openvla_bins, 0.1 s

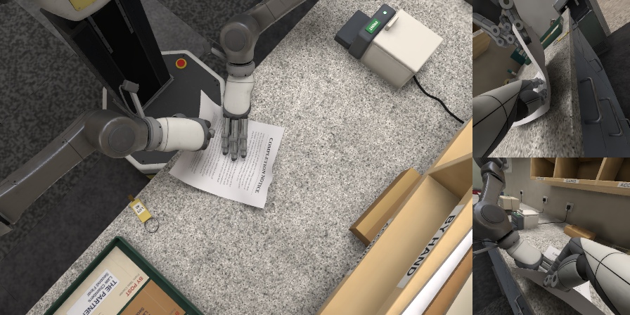R -79 -75 874, 17 -18 97, 98 17 -14, 0, tips 17 41 136, 18 55 135, 7 47 74, -11 45 66. L 11 -101 1017, 20 34 92, 20 -93 30, 40, tips 30 -104 101, 29 -155 104, 5 -165 110, -19 -156 106. Camera 953, -1 -23 -97

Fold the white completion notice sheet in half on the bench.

132 129 124 131 122 131 1 128 128 128 128 128 128 128 128 128 128 128 128 128 129 128 128 128 128 98 128 128 128 128 128 128 128 128 128 128 128 128
